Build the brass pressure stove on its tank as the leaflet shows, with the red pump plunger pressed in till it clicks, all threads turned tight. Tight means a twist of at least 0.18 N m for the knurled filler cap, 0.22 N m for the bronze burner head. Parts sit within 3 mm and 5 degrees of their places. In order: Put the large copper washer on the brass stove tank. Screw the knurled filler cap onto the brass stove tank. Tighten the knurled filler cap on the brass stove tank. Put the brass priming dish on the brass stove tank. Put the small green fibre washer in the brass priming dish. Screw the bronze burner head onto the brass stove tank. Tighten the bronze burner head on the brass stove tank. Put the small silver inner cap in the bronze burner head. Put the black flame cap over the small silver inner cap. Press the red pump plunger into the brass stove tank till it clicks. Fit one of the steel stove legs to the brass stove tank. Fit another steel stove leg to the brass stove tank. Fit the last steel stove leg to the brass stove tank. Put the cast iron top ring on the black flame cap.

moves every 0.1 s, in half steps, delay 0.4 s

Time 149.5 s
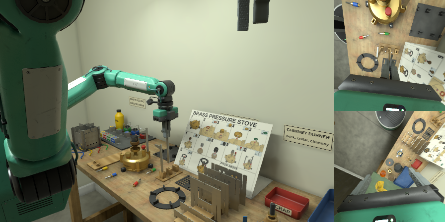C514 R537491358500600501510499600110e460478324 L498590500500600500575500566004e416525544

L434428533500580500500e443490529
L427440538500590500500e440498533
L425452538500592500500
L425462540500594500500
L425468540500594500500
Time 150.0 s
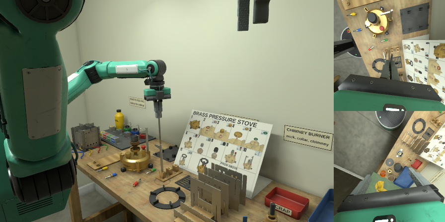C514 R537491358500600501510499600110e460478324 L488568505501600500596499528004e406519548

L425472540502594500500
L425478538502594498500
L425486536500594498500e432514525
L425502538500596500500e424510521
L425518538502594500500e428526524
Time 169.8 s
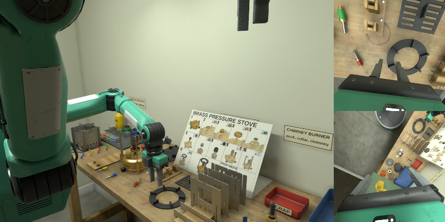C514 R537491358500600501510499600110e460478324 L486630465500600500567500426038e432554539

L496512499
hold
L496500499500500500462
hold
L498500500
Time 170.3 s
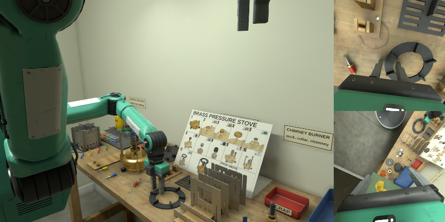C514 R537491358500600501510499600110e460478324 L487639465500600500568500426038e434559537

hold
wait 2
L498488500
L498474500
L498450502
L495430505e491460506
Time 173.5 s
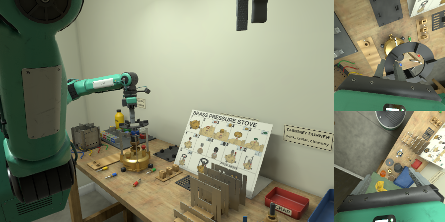C514 R537491358500600501510499600110e461479324 L455586537502600494523494403027e366545570

L498498498
hold
hold
hold
hold
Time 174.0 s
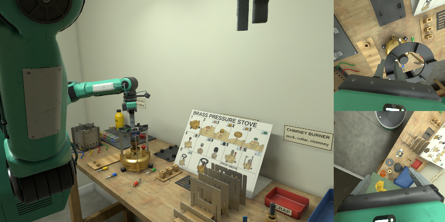C514 R537491358500600501510499600110e461479324 L455590538502600494522494403027e365547570

hold
L498496498
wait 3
L498498498
L499500496498502500500
L499504496
L501504496498502502500
L500504498
L498504498498500500500
L496506497
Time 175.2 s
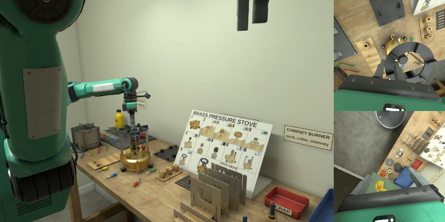C514 R537491358500600501510499600110e461479324 L455591538502600493522493403027e366547570

L496506499
L498504502
L497500505
L496498507
L496498509
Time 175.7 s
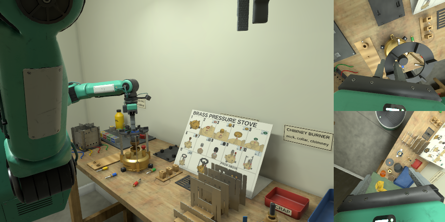C514 R537491358500600501510499600110e461479324 L455593537501600493521493403027e366548571

L497498505502500500500
L498498502506500501500
L498498498508500502500
L499500496506500501500
L499502496504500501500
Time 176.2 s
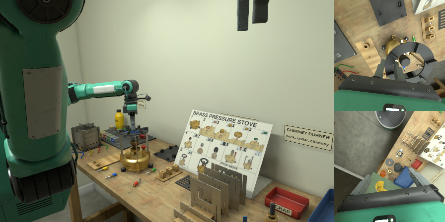C514 R537491358500600501510499600110e461479324 L455594539501600493521493403027e365549571

hold
L496500497502500500500
hold
L498498498
hold
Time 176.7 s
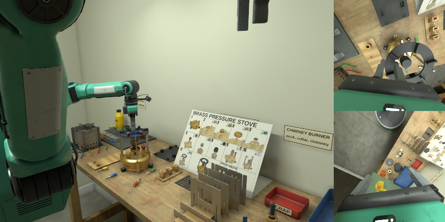C514 R537491358500600501510499600110e461479324 L455595539500600499521499402027e367548570

hold
hold
L498500498500500500510
L498500498500500500507
hold
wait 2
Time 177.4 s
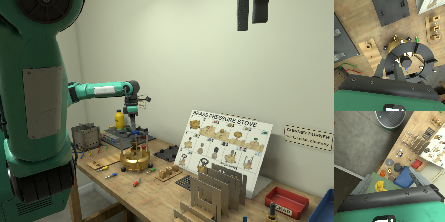C514 R537491358500600501510499600110e461479324 L455595539499600500521500402027e367548570

hold
hold
L496488499
L496474499
L496454501
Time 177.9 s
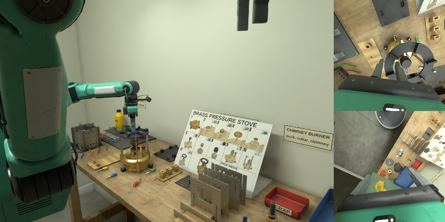C514 R537491358500600501510499600110e461479324 L455595539499600500521500402034e367548570

L493438503
L478430506
L457432512e464476499
L429448520e434488501
L406464530e410506502
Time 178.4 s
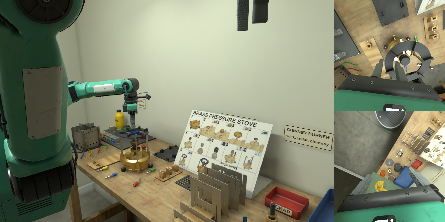C514 R537491358500600501510499600110e461479324 L455590539499600500521500402034e367546570

L393478535500500498500e398518498
L391486535e395524493
L402490529e406522489
L419490524
L446492515
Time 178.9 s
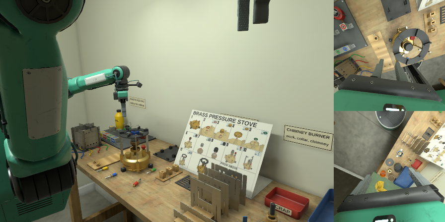C514 R537491358500600501510499600110e461479324 L441575543500600500522500402034e354543570

L467496510
L485498503
hold
hold
hold
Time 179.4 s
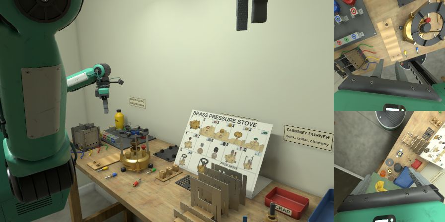C514 R536491358500600501510499600110e461478324 L418573550501600500521499402034e331548567

hold
hold
hold
hold
hold
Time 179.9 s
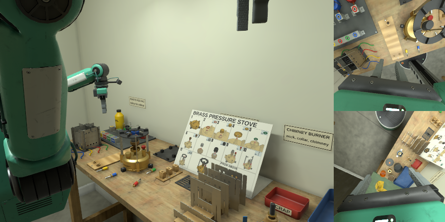C514 R537491358500600501510499600110e461478324 L417573551500600500521500402034e330549567

hold
hold
hold
hold
hold
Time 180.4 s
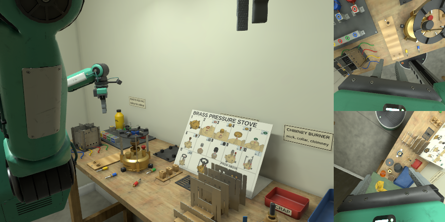C514 R537491358500600501510499600110e461478324 L417573551500600500521500402034e330549567

done
